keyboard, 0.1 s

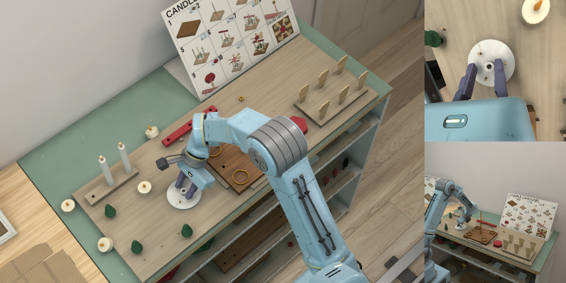R -145 1347 735, -42 84 -35, -65 -1 76, 34. Base. Camera 1400, -4 84 54, 100 5 0

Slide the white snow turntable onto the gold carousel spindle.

> f3 s1
